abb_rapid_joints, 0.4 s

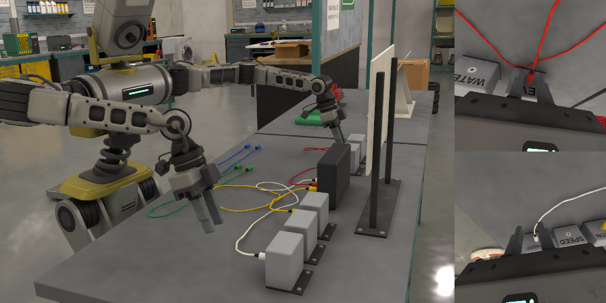R joints 108 48 -115 94 89 -61 36, 546 -243 96, 34 6 -94, -19 98 0, 30. L joints 85 76 -92 77 86 -63 12, 496 540 55, 34 7 -94, -19 98 0, 24. Torso joints 390. Base. Camera 1070 -899 491, -57 77 -29, 81 58 -4
T_ROB_R: MoveAbsJ [107.9,48.1,-115.4,94.4,89.1,-60.9,35.8], vmax, fine, tool0;
T_ROB_R: g_MoveTo 30.3;
T_ROB_L: MoveAbsJ [84.8,76.4,-91.6,76.5,86.0,-63.5,12.4], vmax, fine, tool0;
T_ROB_L: g_MoveTo 24.2;
Set_torso [390.2];
Set_base [0.0,0.0,0.0];

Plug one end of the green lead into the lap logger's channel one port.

T_ROB_L: MoveAbsJ [87.7,81.1,-89.5,90.1,80.6,-70.6,27.7], vmax, fine, tool0;
T_ROB_L: g_MoveTo 28.2;
Set_base [0.3,0.1,0.0];
